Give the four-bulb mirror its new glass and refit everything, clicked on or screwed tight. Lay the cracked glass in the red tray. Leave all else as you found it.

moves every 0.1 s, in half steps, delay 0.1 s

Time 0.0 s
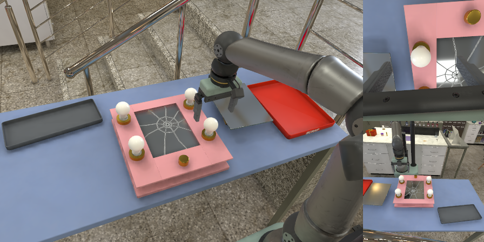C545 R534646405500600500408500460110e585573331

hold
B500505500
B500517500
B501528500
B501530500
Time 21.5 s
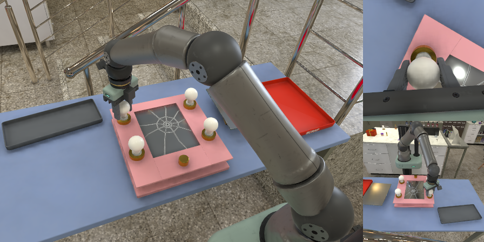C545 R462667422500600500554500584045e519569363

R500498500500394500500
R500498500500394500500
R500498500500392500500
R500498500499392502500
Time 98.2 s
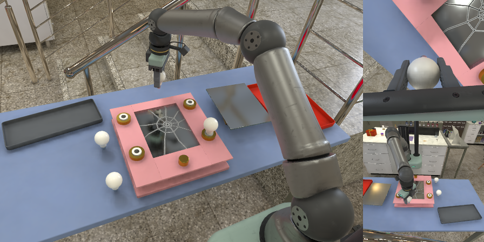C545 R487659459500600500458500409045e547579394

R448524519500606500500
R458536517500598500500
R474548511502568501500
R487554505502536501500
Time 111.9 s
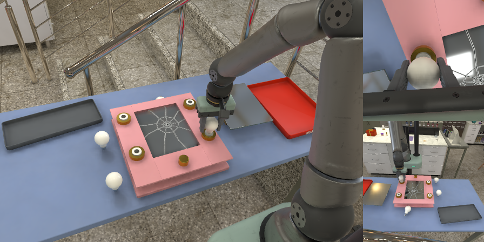C545 R535667409500600500404500471045e569541358

R500498500501384498500
R500498500501384498500
R500498500501384498500
R500498500501384498500
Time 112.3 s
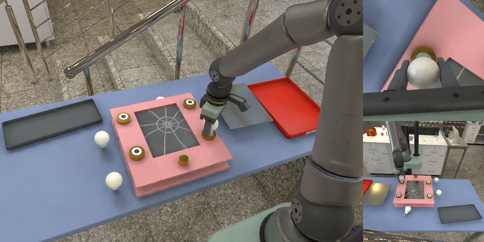C545 R535667409500600500472500404045e576542362

R500498500501386498500
R500498500500384500500
R500498500500384500500
R500498500500384500500e537512520
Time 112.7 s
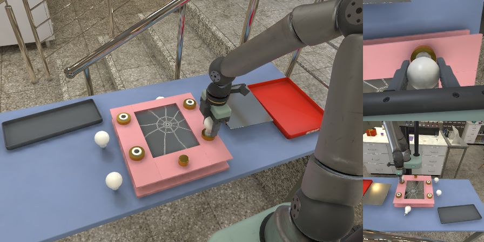C545 R535666409500600500547500412045e580544364

R500498500500386500500
R500498500500386500500
R500498500500390500500
R500498500500416500500
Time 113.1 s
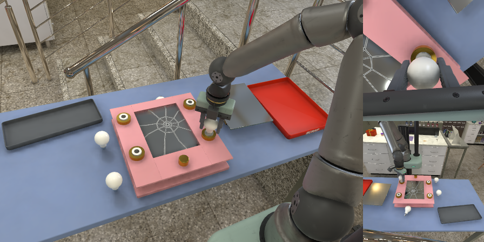C545 R535666409500600500599500488045e590547370

R500498500500446500514
R500498500500474500500
hold
hold
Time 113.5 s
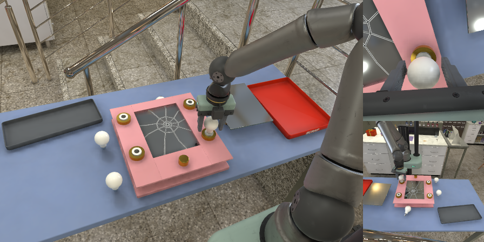C545 R535666409500600500599500514059e593549371

R501500498500510500500
R501500498500550500500
R500500500500592500500
R499500502500612500500
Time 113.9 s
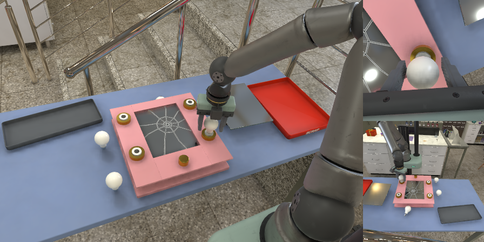C545 R535666409500600500597500477059e589547369

R500500500500616500500
R500500500500616500500
R500500500500614500500
R500500500500614500500
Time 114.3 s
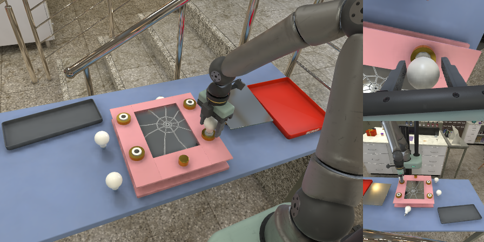C545 R535666409500600500545500411059e580543364

R501500498500616500500e476494485
R500500500500616500500
R500500500500616500500
R498500499500614500500
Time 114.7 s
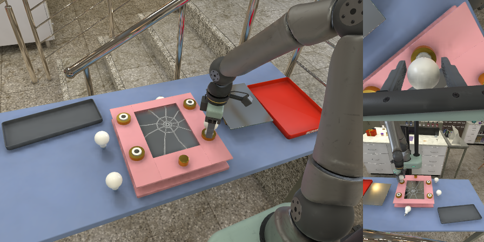C545 R535666409500600500459500409059e575542361

R500500500500614500500
R500500500500616500500
R500500500500616500500
R500500500500614500500
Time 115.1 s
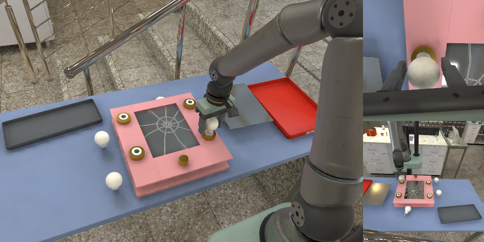C545 R535666409500600500407500463059e571541358

R500500500500614500500
R500500500500616500500
R500500500500616500500
R500500500500616500500
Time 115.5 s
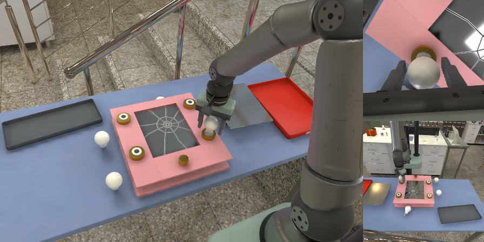C545 R535666409500600500418500557059e565541355

R500500500500616500500
R500502500500614500500e485500494
R500502500501614498500
R500500500501616498500
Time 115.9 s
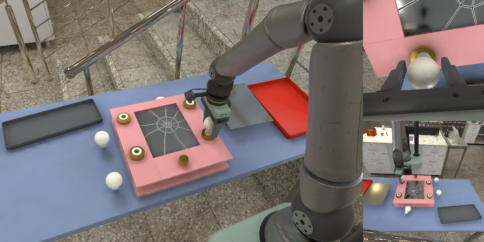C545 R535666409500600500480500598059e562541354

R498500499502616501500
R500500500502616501500
R500500500500610500500
R500500500500584500500
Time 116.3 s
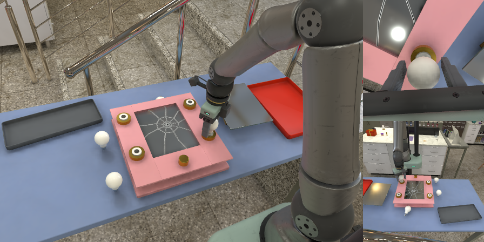C545 R535666409500600500570500572059e556541351

R502500501500552500483
R502500501500526500500
hold
hold
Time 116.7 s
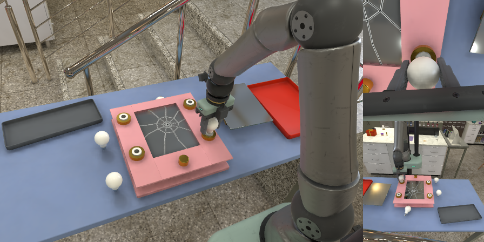C545 R535666409500600500586500552046e554541351

hold
R500500500500498500496
hold
hold
R500500500500452500500
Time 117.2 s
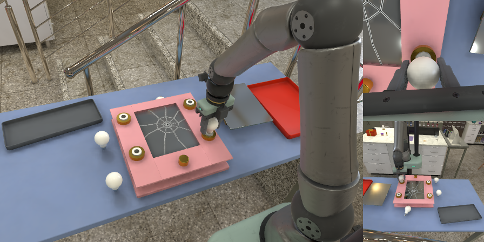C545 R535666409500600500585500552046e554541351

R500500500500402500500
R500500500500386500500e528498512
R500500500500384500500
R500500500500384500500
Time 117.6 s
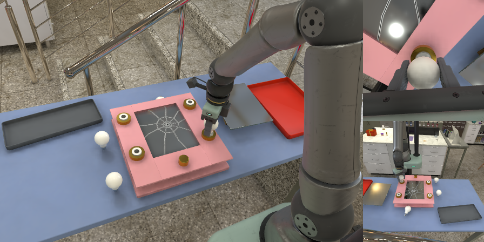C545 R535666409500600500522500598046e559541353

R500500500500384500500
R500500500500386500500
R500498500500384500500
R500498500500384500500
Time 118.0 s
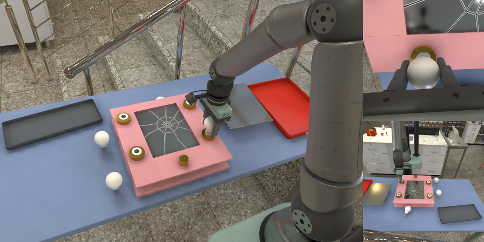C545 R535666409500600500439500579046e564541355

R500498500500384500500
R500498500501386498500
R500498500501384498500
R500498500498384499500
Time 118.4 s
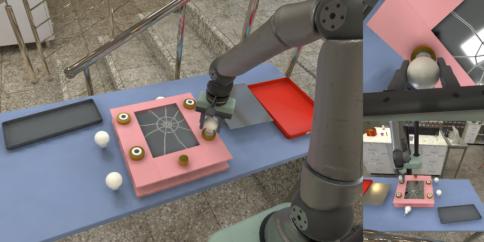C545 R535666409500600501401500515046e567541356

R500498500499384497500e526502515
R500498500501384498500
R500498500501386498500
R500498500501384498500
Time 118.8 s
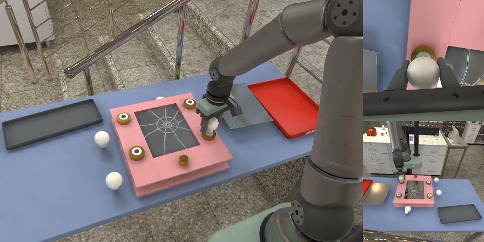C545 R535666409500600500433500425046e573542360

R500498500501384498500
R500498500501384498500
R500498500500384500500
R500498500500386500500
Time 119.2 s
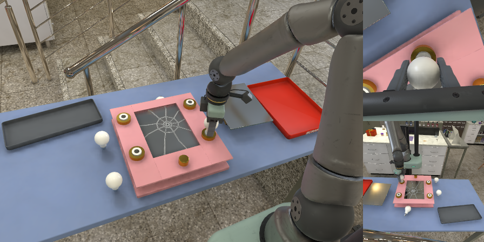C545 R535666409500600500504500400046e577542362

R500498500500386500500
R500498500500384500500
R500498500500384500500e539514521
R500498500500384500500
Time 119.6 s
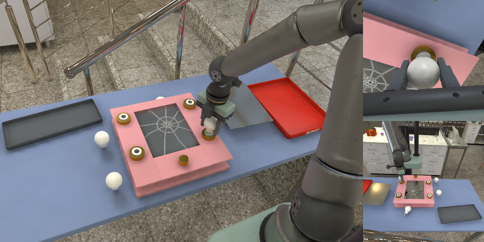C545 R535666409500600500586500449046e585545366

R500498500500390500500
R500498500500416500500
R500498500500448500514
R500498500500476500500
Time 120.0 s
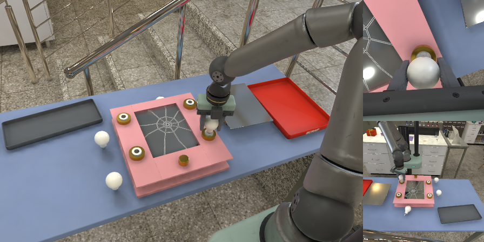C545 R535666409500600501600500510055e592548370

R500498500500492500500
hold
R500500500500510500500
R500500500500550500500
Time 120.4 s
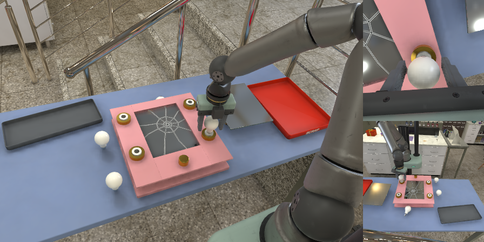C545 R535665409500600501599500511060e592548370

R500500500500592500500
R500500500500612500500
R500500500500616500500
R500500500500616500500
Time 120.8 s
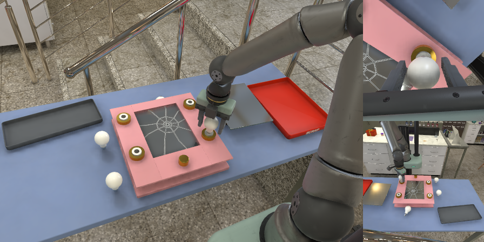C545 R535665409500600500578500438060e584544365

R500500500500614500500
R500500500500614500500
R500500500500616500500
R501500498500616500500
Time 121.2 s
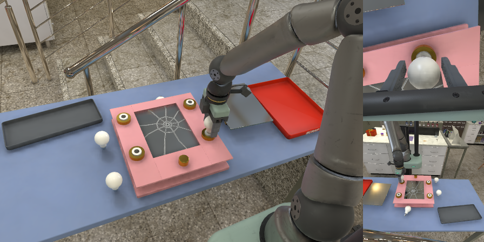C545 R535665409500600500502500400060e577542361

R500500500500616500500
R500500500500614500500e481496490
R500502500500614500500
R500500500500616500500
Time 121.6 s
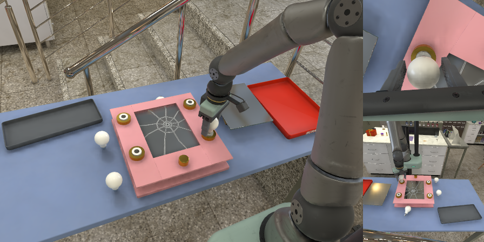C545 R535666409500600500432500426060e573541359

R500500500500616500500
R500500500500614500500
R500500500500614500500
R500500500501616498500
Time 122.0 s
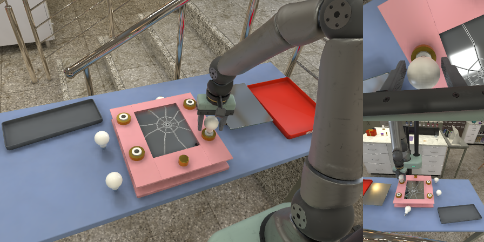C545 R535666409500600500401500516060e567541356

R500500500500616500500
R500500500502616501500
R501500498500616500500
R500500500500614500500e487500495
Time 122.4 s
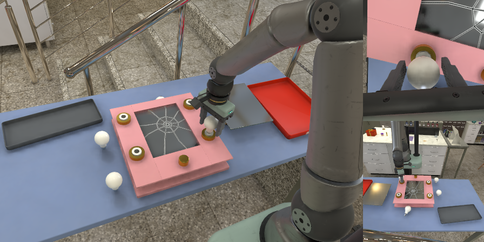C545 R535666409500600500450500587060e562541354

R499500502500614500500
R500502500500616500500
R501502498500616500500
R500500500500616500500
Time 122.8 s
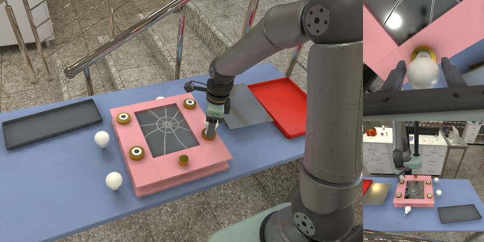C545 R535666409500600500534500594060e559541352

R500500500501610498500
R500500500501584498500
R500500500502552501483
R500500500502524501500
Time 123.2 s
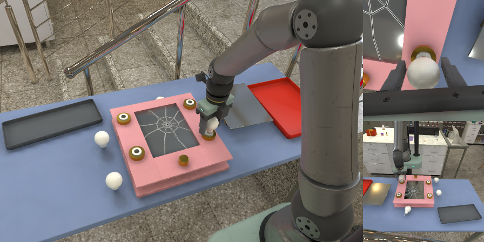C545 R535666409500600500582500558054e556541351

R500500500500508500500
hold
R500500500500500500496
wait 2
R500500500500452500500
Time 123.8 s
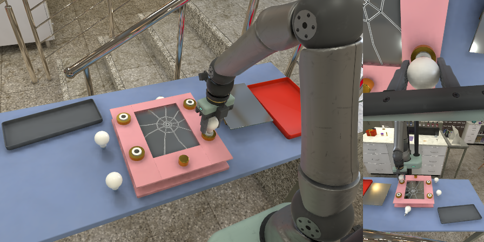C545 R535666409500600500586500552046e555541350

R500500500500406500500
R500498500500390500500
R500498500500390500500
R500498500498390499500
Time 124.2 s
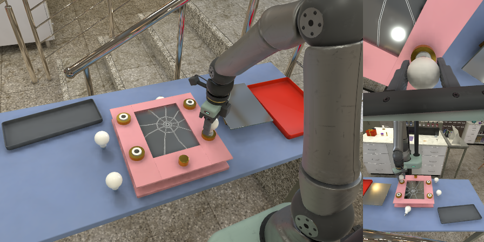C545 R535666409500600500545500589046e558541352

R500498500498390499500
R500498500500390500500e524500510
R500498500500390500500
R500498500498390499500
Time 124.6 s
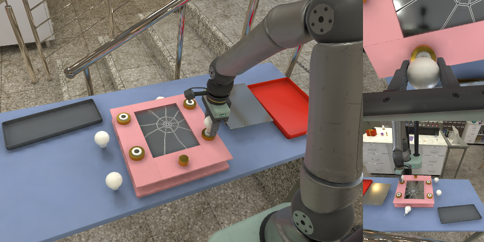C545 R535666409500600500454500589046e563541354

R500498500500390500500
R500498500500390500500
R500498500501390498500
R500496500501390498500
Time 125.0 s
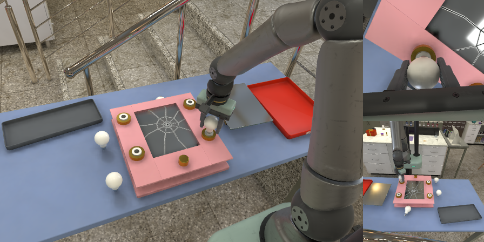C545 R535665409500600500403500526046e567541356

R500496500499390497500
R500496500499390497500
R500496500501390498500e525502513
R500496500501390498500
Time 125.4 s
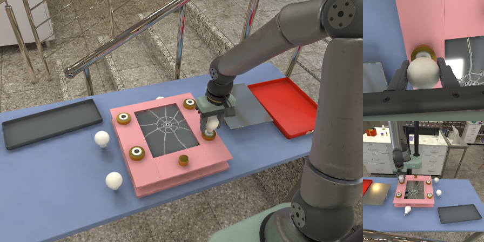C545 R535665409500600500416500446046e572541358

R500496500501390498500
R500496500501390498500
R500496500501390498500
R500496500501390498500
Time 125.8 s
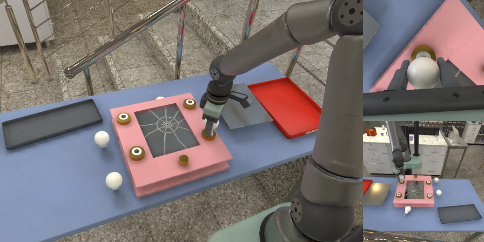C545 R535665409500600500484500401046e577542361

R500496500501388498500
R500494500500390500500
R500494500500390500500
R500494500500390500500
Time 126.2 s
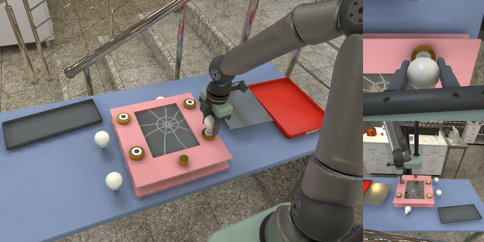C545 R535665409501600500563500422046e583544364

R500494500500390500500e540514519
R500500500500390500500
R501502498500398500500
R501500498500438500500
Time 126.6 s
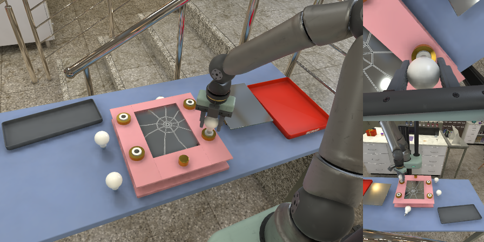C545 R535664409500600501600500495046e591547369

R500500500498478499500
hold
hold
R501474498
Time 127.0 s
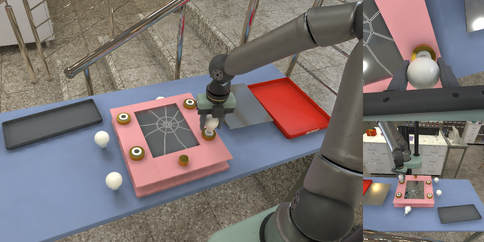C545 R535664409501600500599499514046e592548370

R493452497500506500500
R463458484500524500500
R430478475500546500500
R414494468500574500500
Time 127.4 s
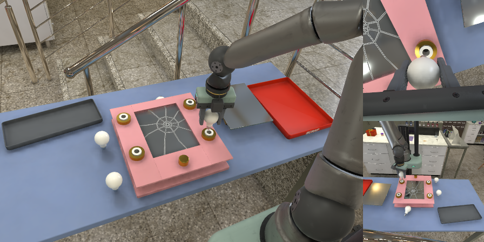C545 R529657407501600500600499501046e587544365

R413502465502598501500
R411502464502608501500
R411502464499608502500
R412504467499610502500
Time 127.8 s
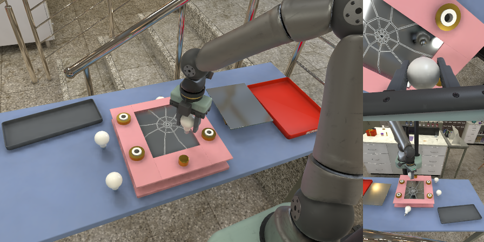C545 R510657399501600500575500434046e571544363

R412504467500610500500
R411504464500610500500
R411504464502610501500
R413504465502610501500
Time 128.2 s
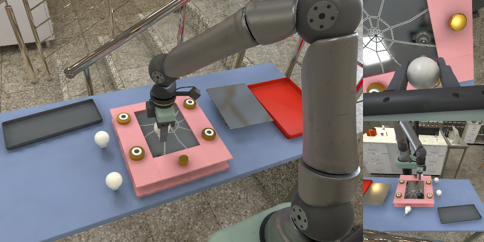C545 R493658393500600500512500401046e559545362

R414504463500610500500
R413504465500610500500e434520487
R410504466502608501500e435524485
R414514468501604503500
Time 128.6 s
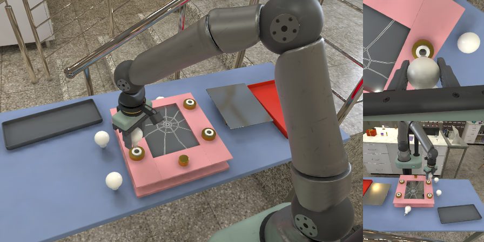C545 R474659385501600500435501424046e543549359

R422530469499594502500
R448548478500566500500
R472562488502536501500
R491562496501514503500
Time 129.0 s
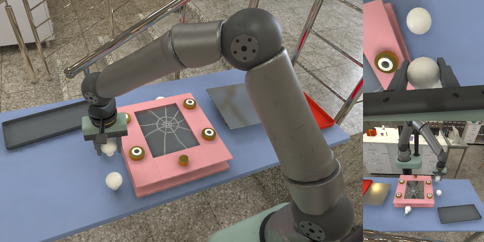C545 R457667378501600500401501484046e527557356

R498558499
R501550503500500500500
R500544500
R500526500
